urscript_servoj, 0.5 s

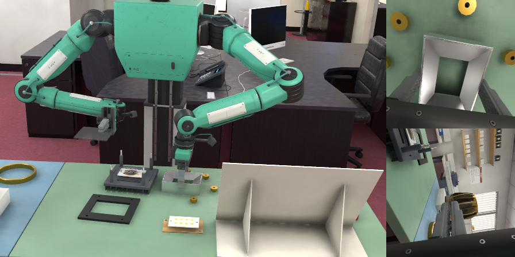R joints 11 48 -98 130 -85 -95 8, 301 -170 125, 100 0 0, 0 1 100, 4. L joints 68 42 -100 109 -114 72 -17, 482 173 38, 0 -1 -100, 100 1 0, 89. Torso joints 780. Base. Camera 2004 375 805, -93 -11 -35, -13 99 4
servoj([0.1897, 0.8294, -1.7180, 2.2648, -1.4785, -1.6554, 0.1421]) # right
rq_move(246) # right
servoj([1.1942, 0.7373, -1.7480, 1.9106, -1.9895, 1.2652, -0.3039]) # left
rq_move(49) # left
set_torso([0.780])
set_base([0.000, 0.000, 0.0000])

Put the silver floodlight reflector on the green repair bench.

servoj([0.1900, 0.8292, -1.7178, 2.2645, -1.4795, -1.6554, 0.1420]) # right
rq_move(254) # right
servoj([1.1935, 0.7387, -1.7484, 1.9099, -1.9891, 1.2643, -0.3058]) # left
rq_move(0) # left
set_base([0.000, 0.000, 0.0001])
